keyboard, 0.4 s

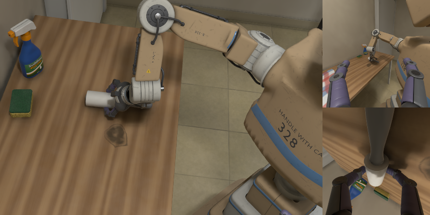R -74 1139 891, -47 76 44, -7 47 -88, 45, tips 0 -31 146, 0 30 146. L 373 759 377, -56 7 83, 83 -2 56, 126, tips 0 75 146, 0 -74 147. Camera 1173, 7 79 61, 100 -9 0

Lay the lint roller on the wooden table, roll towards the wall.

R> r2 s1 z15 thumb 0 -21 3 index 0 25 5
